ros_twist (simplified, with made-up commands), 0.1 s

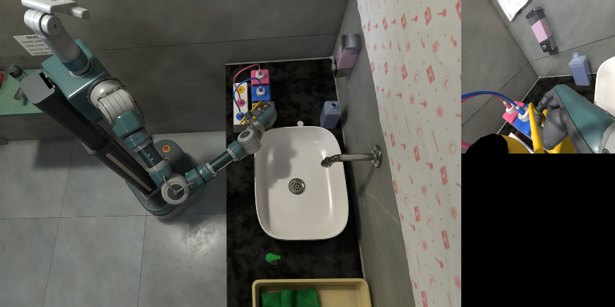R 520 -356 166, 37 83 -41, 91 -41 -2, 0, tips 18 37 104, 19 52 107, 7 45 62, -11 42 56, -22 42 51. Base. Camera 63 -892 1348, 17 35 -92, 77 -63 -10

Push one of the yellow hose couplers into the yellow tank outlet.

twist: {linear: {x: 0.000, y: 0.000, z: 0.000}, angular: {x: 0.00, y: 0.00, z: 0.00}}
gripper: {position: 0.000}
thumb: {thumb_x: 0.000, thumb_y: 0.000, thumb_z: 0.000}
index: {index_x: 0.000, index_y: 0.000, index_z: 0.000}
middle: {middle_x: 0.000, middle_y: 0.000, middle_z: 0.000}
ring: {ring_x: 0.000, ring_y: 0.000, ring_z: 0.000}
little: {little_x: 0.000, little_y: 0.000, little_z: 0.000}
cmd_vel: {linear: {x: 0.000, y: 0.000}, angular: {z: 0.00}}
